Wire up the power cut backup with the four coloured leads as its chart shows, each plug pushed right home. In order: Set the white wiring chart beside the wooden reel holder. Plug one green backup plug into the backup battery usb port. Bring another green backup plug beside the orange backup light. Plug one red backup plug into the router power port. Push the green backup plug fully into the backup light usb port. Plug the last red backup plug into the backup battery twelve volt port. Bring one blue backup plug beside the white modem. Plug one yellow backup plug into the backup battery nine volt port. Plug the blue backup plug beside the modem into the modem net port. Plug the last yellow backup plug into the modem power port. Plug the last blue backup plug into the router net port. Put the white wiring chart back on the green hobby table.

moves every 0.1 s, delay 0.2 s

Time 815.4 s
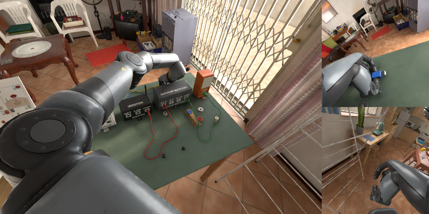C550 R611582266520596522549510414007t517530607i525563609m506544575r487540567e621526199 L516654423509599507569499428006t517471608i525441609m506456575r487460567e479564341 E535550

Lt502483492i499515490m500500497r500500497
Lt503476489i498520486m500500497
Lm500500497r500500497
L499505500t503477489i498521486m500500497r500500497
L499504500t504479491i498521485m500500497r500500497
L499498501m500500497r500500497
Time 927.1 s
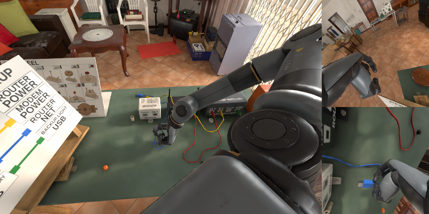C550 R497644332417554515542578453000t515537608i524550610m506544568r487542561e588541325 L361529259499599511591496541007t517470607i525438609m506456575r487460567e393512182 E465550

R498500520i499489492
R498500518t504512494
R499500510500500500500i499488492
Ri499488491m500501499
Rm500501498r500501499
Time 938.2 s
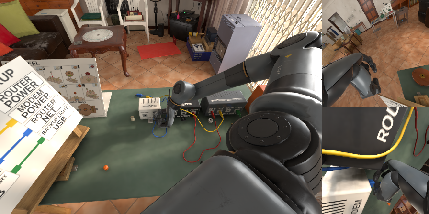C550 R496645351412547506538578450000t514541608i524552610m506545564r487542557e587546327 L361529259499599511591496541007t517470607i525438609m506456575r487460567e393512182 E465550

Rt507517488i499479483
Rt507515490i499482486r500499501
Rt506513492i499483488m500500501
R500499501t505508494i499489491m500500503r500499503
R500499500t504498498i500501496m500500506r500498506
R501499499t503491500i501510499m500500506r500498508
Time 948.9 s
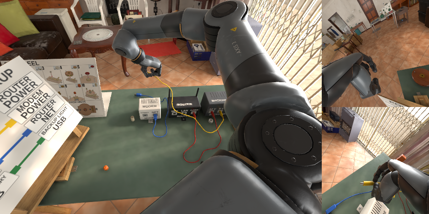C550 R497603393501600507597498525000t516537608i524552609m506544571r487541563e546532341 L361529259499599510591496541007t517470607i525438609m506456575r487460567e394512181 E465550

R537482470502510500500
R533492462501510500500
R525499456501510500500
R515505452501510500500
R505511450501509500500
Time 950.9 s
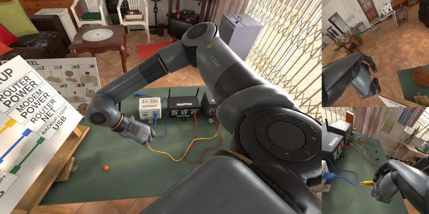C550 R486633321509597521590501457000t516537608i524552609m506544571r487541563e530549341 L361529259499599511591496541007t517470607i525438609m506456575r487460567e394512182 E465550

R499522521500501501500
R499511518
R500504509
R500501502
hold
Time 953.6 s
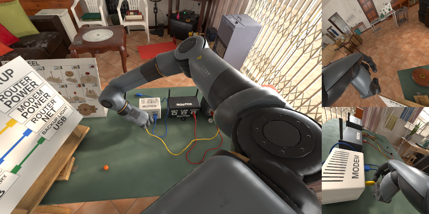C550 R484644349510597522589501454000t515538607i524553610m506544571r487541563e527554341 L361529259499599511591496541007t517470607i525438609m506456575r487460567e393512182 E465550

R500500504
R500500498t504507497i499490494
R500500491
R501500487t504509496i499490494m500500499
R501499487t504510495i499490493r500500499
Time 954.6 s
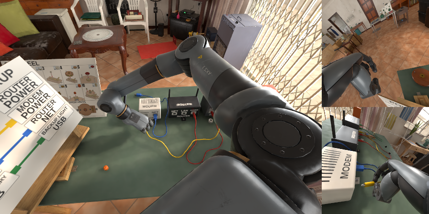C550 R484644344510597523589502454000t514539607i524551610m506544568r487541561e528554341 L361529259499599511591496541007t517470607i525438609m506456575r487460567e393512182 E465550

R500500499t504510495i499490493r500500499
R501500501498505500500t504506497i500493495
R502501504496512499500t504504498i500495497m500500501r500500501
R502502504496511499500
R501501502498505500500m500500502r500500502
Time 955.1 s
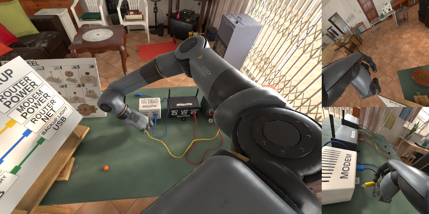C550 R484644344511597520586501449000t514539607i524551610m506544568r487541560e528555341 L361529259499599511591496541007t517470607i525438609m506456575r487460567e393512182 E465550

R500500500
hold
hold
hold
R498501505500501499500
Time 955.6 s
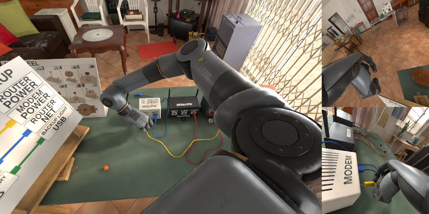C550 R485644345513598516582499443000t515538608i524551610m506544570r487541562e529556341 L361529259499599511591496541007t517470607i525438609m506456575r487460567e393512181 E465550

R497501509
R498501509
R499500508
R499500507t503505498m500500501r500500501
R499500506
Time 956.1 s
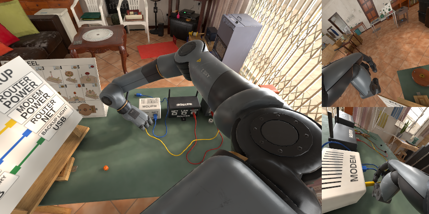C550 R484645348514598516581498442000t515538608i524551610m506544570r487541562e527557340 L361529259499599510591496541007t517470607i525438609m506456575r487460567e393512181 E465550

R500500505t503506498i499494496
Rt503506497
Rt504507497i500492495m500500499
Rr500500499
R500500504
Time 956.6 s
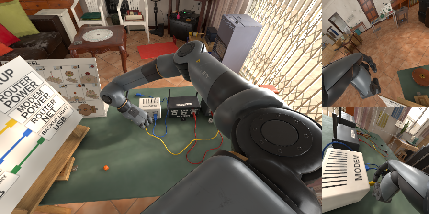C550 R484645349514598516581498442000t514539608i524552610m506544571r487541563e527557341 L361529259499599511591496541007t517470607i525438609m506456575r487460567e393512182 E465550

R499500507t504508496i499490494
R499500511
R498500513t504509495i499489492m500500499
R498500514
R499500511t505509495i499487491r500500499
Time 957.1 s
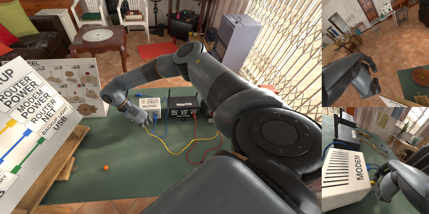C550 R484645351514598516581498442000t514540607i524553610m506544570r487541562e526557341 L361529259499599511591496541007t517470607i525438609m506456575r487460567e393512182 E465550

hold
R500501505t506509495i499485491m500500499
R500501501
R500501500t506510494i499484490r500500499
Rt506512493i499484489m500500499
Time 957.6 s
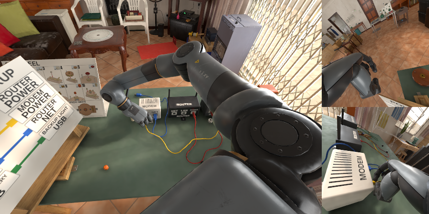C550 R484645352514598516581498442000t514541607i524554610m506544569r487541561e526557341 L361529259499599511591496541007t517470607i525438609m506456575r487460567e393512182 E465550

hold
hold
R500500497t506514492i499483488r500501499
R500500494
Rt506515491i499482487m500501499
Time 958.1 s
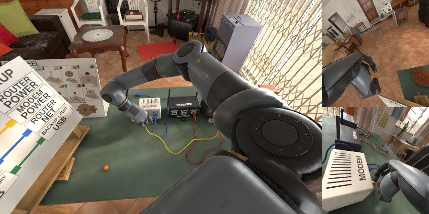C550 R484645351514598516581498442000t514541607i524553610m506544568r487541560e527557341 L361529259499599511591496541007t517470607i525438609m506456575r487460567e393512182 E465550

R499500495
Rt506517490i499482486r500500499
hold
Rm500500499
Rt505511493i499489490m500499501r500499502
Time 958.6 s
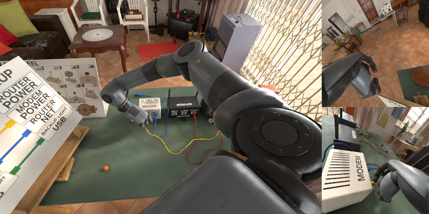C550 R484645350514598516581498442000t514540607i524551610m506545567r487542559e527557340 L361529259499599510591496541007t517470607i525438609m506456575r487460567e393512181 E465550

R499497494t504499498i500502496m500499505r500499505
R499484490t503490502i501511499m500499508r500499506
R500470488500498500500t503489501i501513500m500500506r500499505
R499461493500495499500t501490500i501511501r500499503
R496460500500490498500t500496499i500504500r500500502
R489470514500486498500m500500501
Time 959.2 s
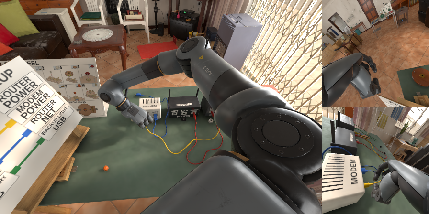C550 R484636347513598517582498443006t517531608i525562609m506543574r487540565e530551341 L361529259499599510591496541007t517470607i525438609m506456575r487460567e394512181 E465550

R483482526500483498500t500501500e479484495
R479492533501481497500e470483491
R479496535501481497500
R481498536501481498500
R484500537502480498500
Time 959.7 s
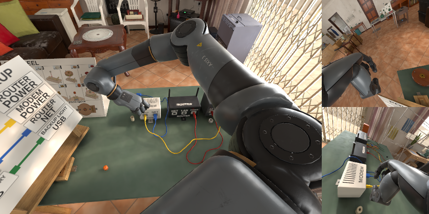C550 R476624358512597521595494469008t517529607i526564609m506543575r487540567e519542338 L361528259499599510591496541007t517470607i525438609m506456575r487460567e394512182 E465550

R491502539502480498500
R498502540502481499500
R505502540502481499500
R511501539502481499500
R515502538502481499500
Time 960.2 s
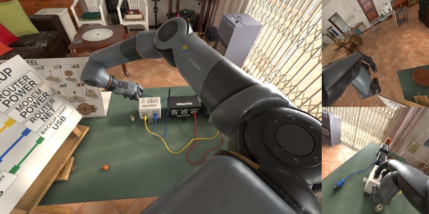C550 R471623379508596526599490504008t517529607i526564609m506543575r487540567e514541337 L361528259499599510591496541007t517470607i525438609m506456575r487460567e394512182 E465550

R516505538503481500500
R516512535503480500500
R515520531503481499500
R510529520502483499500
R506533510502487500500
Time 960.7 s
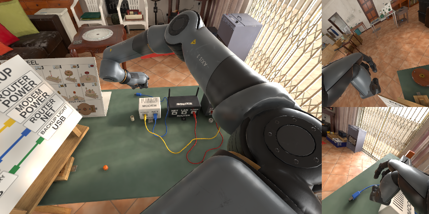C550 R479626399501595531591487538008t517529607i526564609m506543575r487540567e522540339 L361528259499599511591496541007t517470607i525438609m506456575r487460567e393512182 E465550

R503524503501492501500
hold
hold
hold
R496511500500501500500t500498500i500501500
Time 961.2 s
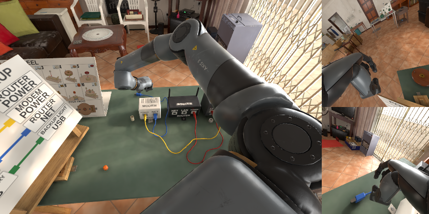C550 R481637403496594533584485553008t517529607i526564609m506543575r487540567e523544340 L361528259499599510591496541007t517470607i525438609m506456575r487460567e394512182 E465550

R491522501500502500500
R491526501
R493522500500501500500
R496519499
R499515499
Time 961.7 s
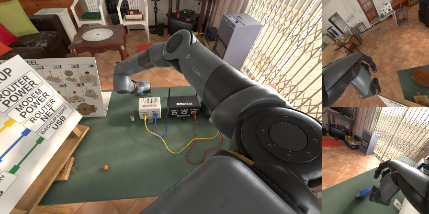C550 R478645403497594533585485551010t517527607i526565609m506543575r487540567e518553338 L361528259499599510591496541007t517470607i525438609m506456575r487460567e394512181 E465550

R501513500
Rt499496503
Rt498495504
Rt497494505
R502508502t497491506i500502500
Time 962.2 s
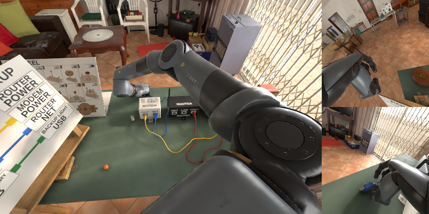C550 R476648404496594534585486550007t519531603i526565609m506543575r487540567e516555339 L361528259499599511591496541007t517470607i525438609m506456575r487460567e393512183 E465550

R502501502t497490507
R502496501t497490507
R501497500500497500500t497491506
R501500497501495501500i500501500
R500506496501496501500t499494503
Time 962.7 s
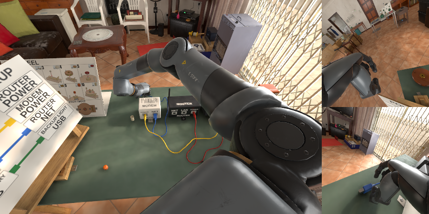C550 R477646403496594533585486551014t517524608i526567609m506543575r487540567e518552339 L361528259499599510591496541007t517470607i525438609m506456575r487460567e393512182 E465550

R501508498t501503498
R501509500t502505497
R500507501t502505497
Rt501503498
hold
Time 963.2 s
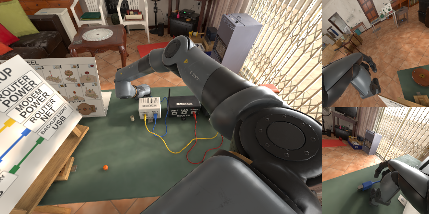C550 R477650403493594534583486555016t517523609i526568609m506543575r487540567e518554338 L361528259499599510591496541007t517470607i525438609m506456575r487460567e394512182 E465550

hold
Rt500504500i500495500
hold
Ri500495500
Rt500502500i500495500
Rt500502500i500495500
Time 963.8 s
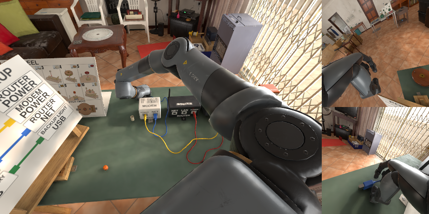C550 R477650403493594533583487555009t517528608i525564609m506543575r487540567e518554338 L361528259499599510591496541007t517470607i525438609m506456575r487460567e393512182 E465550

Rt500502500i500495500
Rt500503500i500495500
Rt500503500i500495500
Rt500504500i500495500
Rt500504500i500495500
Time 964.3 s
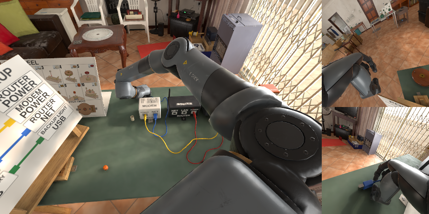C550 R477650403493594533583486555002t517531608i525556609m506543575r487540567e518554338 L361528259499599510591496541007t517470607i525438609m506456575r487460567e393512182 E465550

Rt500504500i500495500
Rt500504500i500495499
Rt501504498i500496497m500500499
Rt501505498i500496497m500500498r500500498
Ri500495497
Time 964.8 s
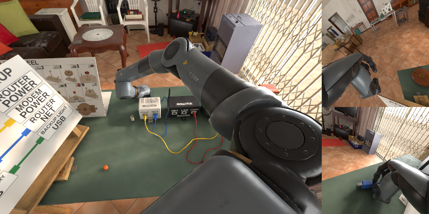C550 R477650403493594533583486555000t517535608i524551610m506543575r487540567e518554338 L361528259499599510591496541007t517470607i525438609m506456575r487460567e393512182 E465550

Rm500500498r500500498
R500498500
R500492500r500500499
R500485500m500500499
R500480500
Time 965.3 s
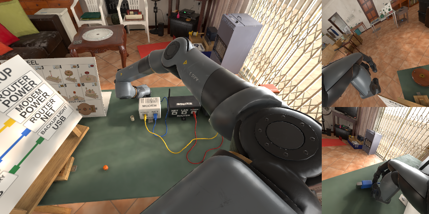C550 R477650402493594533583486555000t517535608i524550609m506544572r487541565e519553339 L361528259499599510591496541007t517470607i525438609m506456575r487460567e393512182 E465550

R500477500
R500474500
R500479501
R500490500
hold
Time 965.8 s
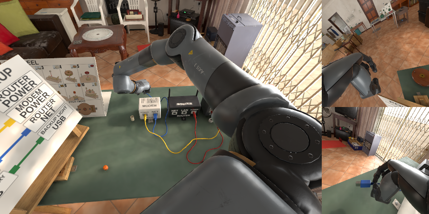C550 R477638403493594534582486555000t517535608i524550609m506544572r487540564e522545340 L361528259499599510591496541007t517470607i525438609m506456575r487460567e393512182 E465550

R500500500
hold
R500498500e501499500 L500498500e500496499
R500492500e501493500 L500492500e500490499
R500484500e500485500 L501484500e500484499
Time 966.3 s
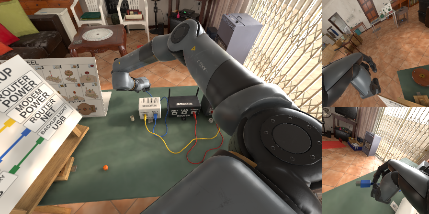C550 R477637402493594534583486555000t517535608i524550609m506544572r487540564e522545340 L361529259499599510591496541007t517470607i525438609m506456575r487460567e394512182 E465550

R500477500e501479500 L501478499e500480501
R501474499e502476500 L500474499e500478501
R501476499e501477500 L500475500e500478501
R500479500e500479500 L500479500e500479500
R500480501e499480500 L500480500e500480500
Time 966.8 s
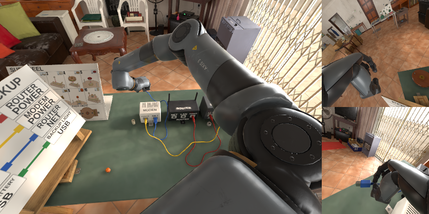C550 R477636402493594534583486555000t517535608i524550609m506544572r487540564e523544340 L361527259499599511591496541007t517470607i525438609m506456575r487460567e393511182 E465550

R500481501e499480500 L500481500e500480500
R500481500e500481500 L500481500e500480500
R500484499e499483500 L501484500e500481499
R500491499e498489500 L501491500e500487498
hold
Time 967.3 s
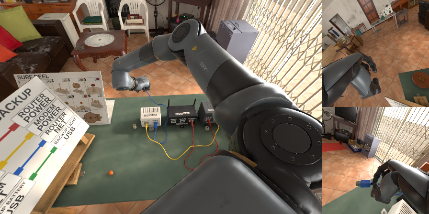C550 R477636403493594534583486555000t517535608i524550609m506544572r487540564e523544340 L361528259499599510591496541007t517470607i525438609m506456575r487460567e394511182 E465550

R500500500
hold
hold
R506485493498502500500
R513471487495504501500
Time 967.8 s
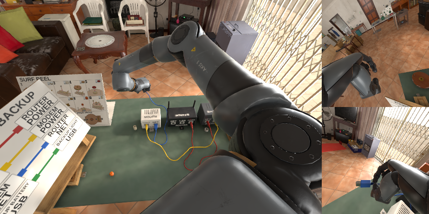C550 R477638402493594534583486555000t517535608i524550609m506544572r487540564e523545340 L362529259499599510591496541007t517470607i525438609m506456575r487460567e394512181 E465550

R516466483492508503500
R517468480489511505500
R517470478487513506500
R517473476487513506500
R517477473488513507500
